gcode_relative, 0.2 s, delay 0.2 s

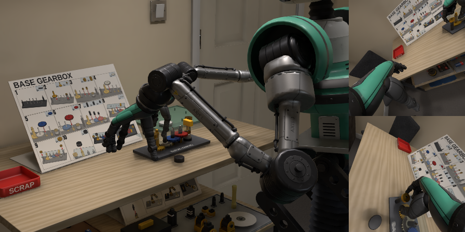R 523 120 87, 0 1 -100, 69 72 0, 23, tips 15 21 124, 15 73 125, 6 43 73, -10 40 65, -21 39 56. L 315 456 174, 0 0 -100, -100 0 0, 96, tips 15 12 123, 21 -106 124, 4 -106 125, -13 -107 122, -28 -104 102. Base. Camera -414 1284 580, 57 -77 -28, -80 -59 0

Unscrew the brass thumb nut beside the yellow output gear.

T1 G91 G1 X-12.2 Y-2.5 Z0.6 A0.0 B0.0 C0.0 S22.2
T1 M100 (index) -0.5 -1.1 -0.6
T1 M100 (little) -0.1 -0.1 2.1
